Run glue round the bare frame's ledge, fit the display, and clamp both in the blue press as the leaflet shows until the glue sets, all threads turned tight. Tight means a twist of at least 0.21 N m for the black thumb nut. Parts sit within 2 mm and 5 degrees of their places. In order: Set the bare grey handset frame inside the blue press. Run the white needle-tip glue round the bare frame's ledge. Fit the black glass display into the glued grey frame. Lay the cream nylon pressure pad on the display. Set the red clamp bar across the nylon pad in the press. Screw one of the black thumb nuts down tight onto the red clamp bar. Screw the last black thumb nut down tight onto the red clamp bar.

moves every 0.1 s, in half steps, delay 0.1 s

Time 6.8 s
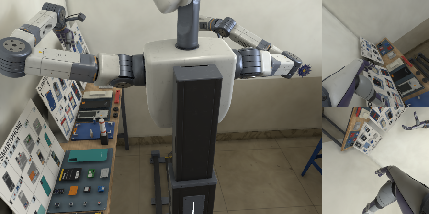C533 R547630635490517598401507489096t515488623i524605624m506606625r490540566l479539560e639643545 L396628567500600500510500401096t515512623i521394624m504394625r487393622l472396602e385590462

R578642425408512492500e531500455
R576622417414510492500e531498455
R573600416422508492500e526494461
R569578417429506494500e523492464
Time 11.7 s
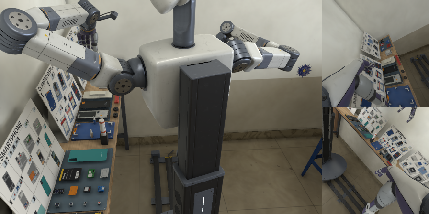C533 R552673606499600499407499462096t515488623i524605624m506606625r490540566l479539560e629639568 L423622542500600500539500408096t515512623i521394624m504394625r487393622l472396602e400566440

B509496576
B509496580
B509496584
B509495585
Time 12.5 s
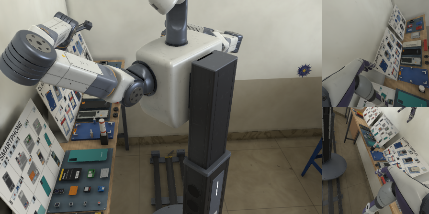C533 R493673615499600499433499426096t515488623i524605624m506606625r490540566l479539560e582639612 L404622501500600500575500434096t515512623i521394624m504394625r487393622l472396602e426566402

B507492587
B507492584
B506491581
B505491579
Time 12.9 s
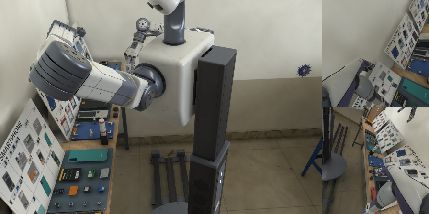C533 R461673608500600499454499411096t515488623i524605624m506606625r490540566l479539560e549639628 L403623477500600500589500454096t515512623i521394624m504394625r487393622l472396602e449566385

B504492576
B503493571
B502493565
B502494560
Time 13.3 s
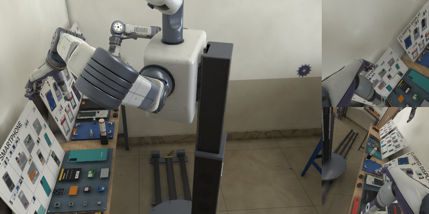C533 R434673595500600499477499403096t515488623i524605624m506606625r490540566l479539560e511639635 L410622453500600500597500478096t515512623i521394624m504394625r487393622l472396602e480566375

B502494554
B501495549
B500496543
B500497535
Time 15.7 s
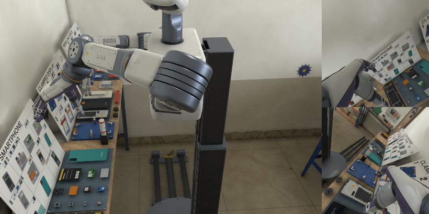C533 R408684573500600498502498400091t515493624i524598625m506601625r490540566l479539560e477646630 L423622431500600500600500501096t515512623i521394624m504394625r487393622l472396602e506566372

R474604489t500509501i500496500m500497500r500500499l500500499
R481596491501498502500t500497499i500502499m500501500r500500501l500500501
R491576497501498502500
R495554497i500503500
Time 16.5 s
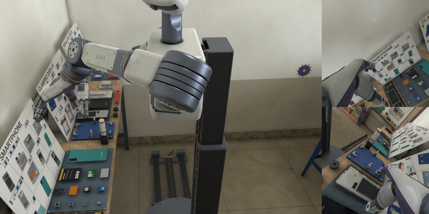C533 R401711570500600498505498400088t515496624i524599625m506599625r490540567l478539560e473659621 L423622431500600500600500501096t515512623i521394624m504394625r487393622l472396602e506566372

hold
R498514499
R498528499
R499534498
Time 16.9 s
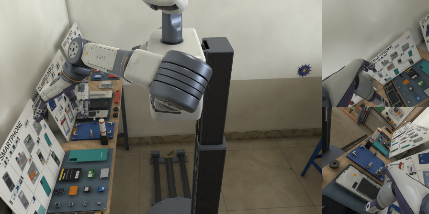C533 R401713570500600498505498400088t515496624i524598626m506599625r490540567l478539560e473659621 L423622431500600500600500501096t515512623i521394624m504394625r487393622l472396602e506566372

R500526500
R501516498
hold
R500502500
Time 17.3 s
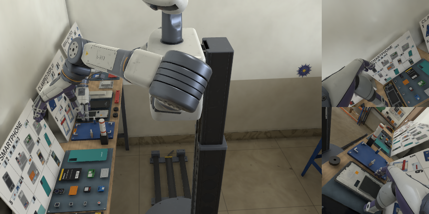C533 R401717570500600498505498400088t515496624i524598626m506599625r490540567l478539560e473661620 L423622431500600500600500501096t515512623i521394624m504394625r487393622l472396602e506566372

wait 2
Rt500512500i500489500m500488500
hold
Rt500511500i500489500m500488500
Rt500501500i500501500m501500500r500500499l500500499
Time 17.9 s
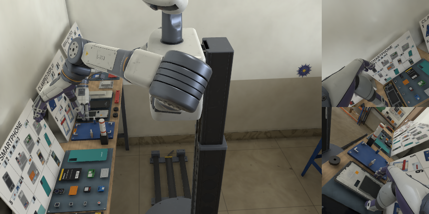C533 R401718570500600498505498400072t515502624i524589626m506589625r490540567l478539560e473661620 L423622431500600500600500501096t515512623i521394624m504394625r487393622l472396602e506566372

Rt500510501i500499501m500497500r500500497l501500498
Rt501519500i499495500m500494499l501500497
R500492500t501520500i499492500m500491499r500500497
R500478500t501519499i499490500m500489499r500500497l501500497
R500458500t500520499i500489500m500488499r500500497
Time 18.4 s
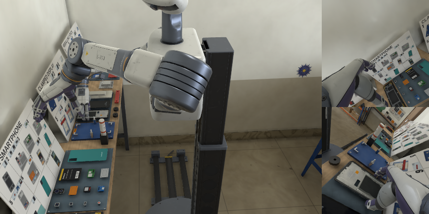C533 R401717570500600498505498400070t516505625i523591626m506591625r490540563l479539557e473660620 L423622431500600500600500501096t515512623i521394624m504394625r487393622l472396602e506566372

R501438498r500500497l500500498
R503426482496500501500r500500497l500500498
R508426456495500504500e495480510
R514442429495500504500t501520499r500501497l500501498
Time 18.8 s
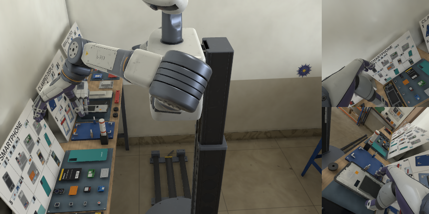C533 R401706569499600498505498400070t515505625i524590625m506590625r490540560l479539555e472657622 L423622431500600500600500501096t515512623i521394624m504394625r487393622l472396602e506566372

R517470409494500502500
R516492399494500502500
R517504397494500502500r499501498l500501498
R515520410495500504500
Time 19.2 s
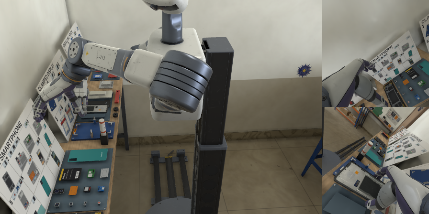C533 R404699553497600494505494400070t515505625i524590625m507590625r490541558l479540553e470659620 L423622431500600500600500501096t515512623i521394624m504394625r487393622l472396602e506565372

R514546433495500504500
R510558462495500504500r500502499l500501499
R504554484
R499534498
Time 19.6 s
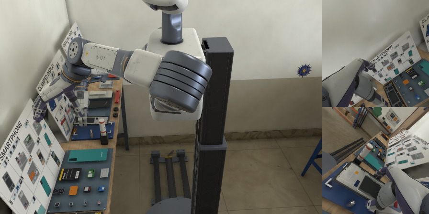C533 R407706539495599491505491400070t515505625i524590625m507590625r490542556l478541551e469665615 L423623431500600500600500501096t515512623i521394624m504394625r487393622l472396602e506565372

R501518502
hold
R500500500
hold
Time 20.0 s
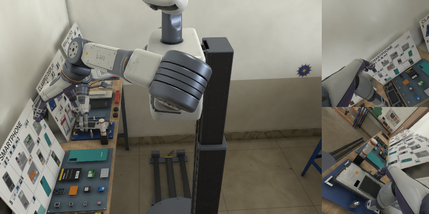C533 R407711538495599490505491401070t515505625i524590625m507590625r490543556l478542551e470667614 L423622431500600500600500501096t515512623i521394624m504394625r487393622l472396602e506566372

hold
hold
R500504500499500498500
R500510500501500496500
R500514500
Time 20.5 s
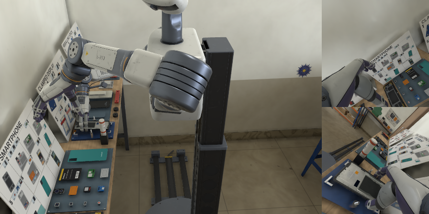C533 R407712538496599490505491401070t515505625i524590625m507590625r490543556l478542551e470667613 L423622431500600500600500501096t515512623i521394624m504394625r487393622l472396602e506566372

R500514500501500498500t502520499m499489499
R504510501
R508506500501500498500
R506506500500500494500
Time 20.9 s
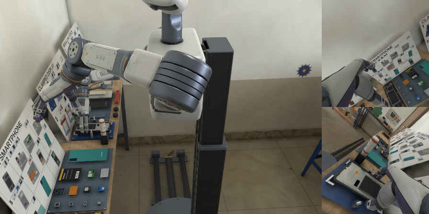C533 R407714538497600491505491400070t516505625i524590625m506590625r490543556l478542551e470668613 L423622431500600500600500501096t515512623i521394624m504394625r487393622l472396602e506566372

R501508502501500489500
R500508506
R500504508503500495500
R500504506510500499500
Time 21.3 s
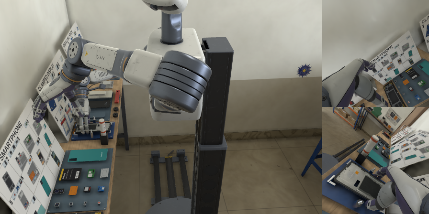C533 R407715539502600492504492400070t515505625i524590625m506590625r490543556l478542551e469668612 L423623431500600500600500501096t515512623i521394624m504394625r487393622l472396602e506566372

R500506500517500501500
R499510496
R497514497
hold
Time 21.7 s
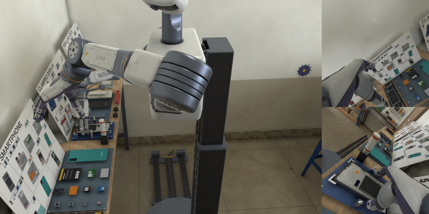C533 R407717539502600499504499400070t515505625i524590625m506590625r490543556l478542551e467668611 L423623431500600500600500501096t515512623i521394624m504394625r487393622l472396602e506565372

hold
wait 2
R500504500t501510500i499495500m500494499
Rt500501500i500501500m500500501
Rt500498500i500502500m500502500
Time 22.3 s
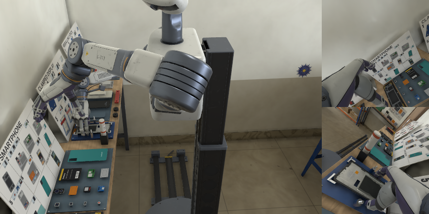C533 R407717539502600499504499400071t516504625i524590625m506590625r490543556l478542551e467668611 L423622431500600500600500501096t515512623i521394624m504394625r487393622l472396602e506566372

R500500500t500496500i500504500m500505500
R500490500t500493500i500508500m500509500r500499502l500499501
R500476500t500492500i500506500m500509500r500496503l501497503
R500454500500502500500t499495500m500505500r500499505l500498504
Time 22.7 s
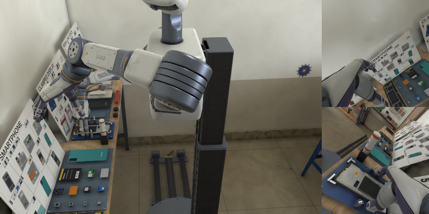C533 R407715539502600499504499400086t516497625i524598625m506598625r490542557l478541552e467668611 L423623431500600500600500501096t515512623i521394624m504394625r487393622l472396602e506566372

R500434500500504500500m500501500r500499504l501498506
R500408500500508500500m500499500r500500507
R501392498500510500500l501500504
R514392485501510502500m500499500l500500502
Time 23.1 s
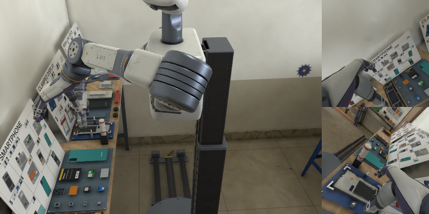C533 R407702539502600499500499400089t515495625i524598625m506599625r490540563l479539557e466664613 L423622431500600500600500501096t515512623i521394624m504394625r487393622l472396602e506566372

R533404471501510502500l500500502
R560436449500510500500r500500501
R576468434500510500500
R583492428500510500500
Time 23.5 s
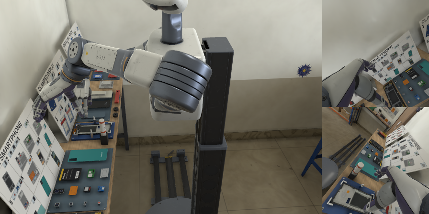C533 R415685532500600500493500400089t515495625i524598625m506599625r490540566l478539559e464660616 L423622431500600500600500501096t515512623i521394624m504394625r487393622l472396602e506566372

R576500434500510500500
R561504446
R543506462
R522506481500502500500
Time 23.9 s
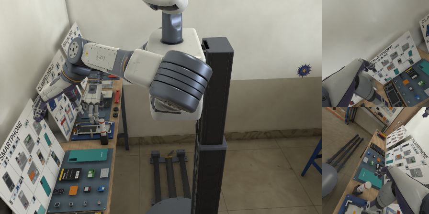C533 R429685520500600500488500401089t515495625i524598625m506599625r490540566l478539560e464664613 L423622431500600500600500501096t515512623i521394624m504394625r487393622l472396602e506566372

R508504493
R500500500500500500500
R500500500
hold
R500514500t500511500i500488500m500488500
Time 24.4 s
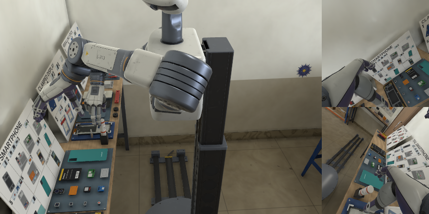C533 R431686518500600500488500401089t515495625i524598625m506599625r490540566l478539560e464666611 L423622431500600500600500501096t515512623i521394624m504394625r487393622l472396602e506566372

R501538502
R501564502500498500500t500510500i500489500m500488500
R501578502t500509500i500489500m500488500
R500574500t500510500i500488500m500488500
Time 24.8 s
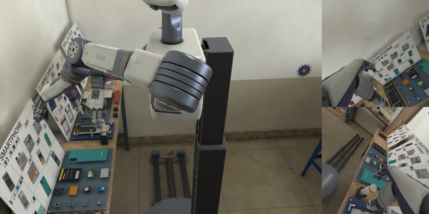C533 R431692518500600500488500401067t515505625i524587625m506587625r490540566l478539560e467667612 L423622431500600500600500501096t515512623i521394624m504394625r487393622l472396602e506566372

R500560500t500509500i500490500m500493500
R500538500t500508500m500495500
Rt500501500
R500504500t501507499i499495499m500493499r500500498l501500498
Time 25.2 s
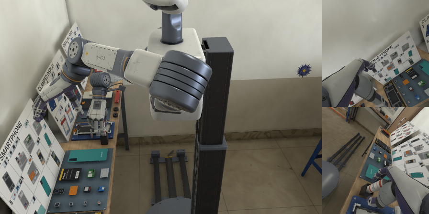C533 R431704518500600500489500401045t515515625i524575626m506577625r490540566l478539560e471670612 L423622431500600500600500501096t515512623i521394624m504394625r487393622l472396602e506566372

Rt500502500i500499500m500499500r499500500l501500500
Rt500510498i500496499m500496499r500500499l500500499
Rt500505500i500495500m500495500r500500501l500500501
Rt500511500i500489500m500489500
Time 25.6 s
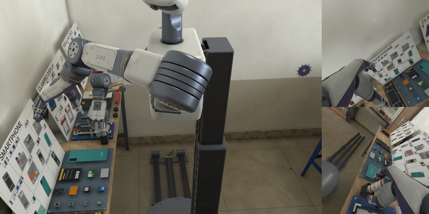C533 R431705518500600500488500401037t515520624i524572625m506573625r490540565l479539559e471670612 L423622431500600500600500501096t515512623i521394624m504394625r487393622l472396602e506566372

Rt500509501i500490501m500489501
Rt500510500m500494500
Rt500504499i500499499m500499499
Rt501509497i499496498m500497498r500500497l500501498
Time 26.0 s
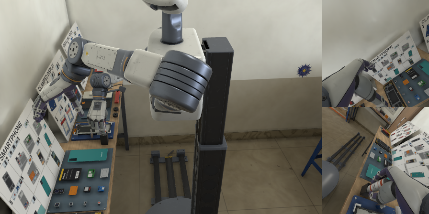C533 R431705518500600500488500401018t515529625i524563626m506562626r490540566l479539559e471670612 L423622431500600500600500501096t515512623i521394624m504394625r487393622l472396602e506566372

Rt501514495i499493497m500494497l501500497
Rr500500497
R500498500t501514495i499491497m500492497r500500497l501501498
R500488500t501514496r500500497l501501498
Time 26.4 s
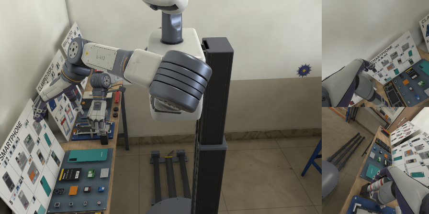C533 R431705518500600500488500401017t515531624i524563625m506563625r490540563l479539557e471670612 L423622431500600500600500501096t515512623i521394624m504394625r487393622l472396602e506566372

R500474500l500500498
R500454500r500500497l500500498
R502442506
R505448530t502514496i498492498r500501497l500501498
